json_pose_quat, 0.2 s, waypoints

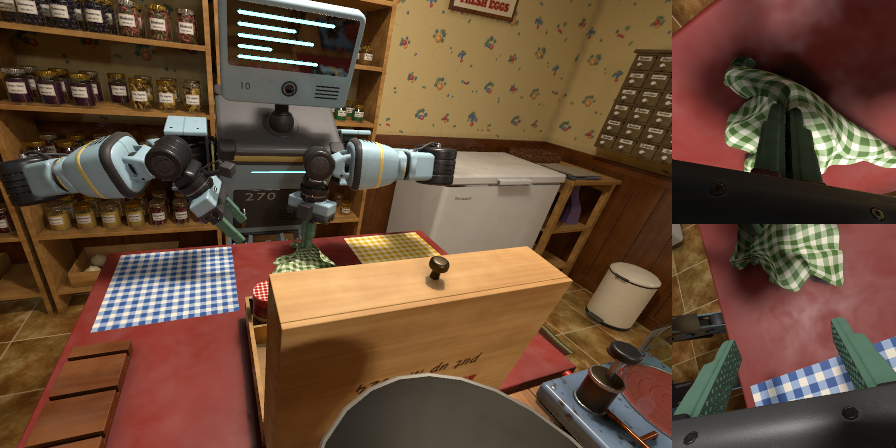R 371 -135 98, 0 62 -79, 98 -14 -11, 75. L 372 30 44, 6 -8 -100, 70 71 -2, 2. Base. Camera 1062 -180 468, -83 34 -45, 33 94 11
{"right": {"position": [0.371, -0.135, 0.098], "rotation": [0.249, -0.724, -0.608, -0.210], "gripper": 0.075}, "left": {"position": [0.372, 0.030, 0.044], "rotation": [0.041, 0.379, 0.924, -0.026], "gripper": 0.002}, "base": [0.000, 0.000, 0.000]}

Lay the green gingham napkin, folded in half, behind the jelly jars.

{"right": {"position": [0.371, -0.129, 0.097], "rotation": [0.249, -0.728, -0.604, -0.207], "gripper": 0.085}, "left": {"position": [0.368, 0.035, 0.045], "rotation": [0.060, 0.387, 0.920, -0.039], "gripper": 0.000}}
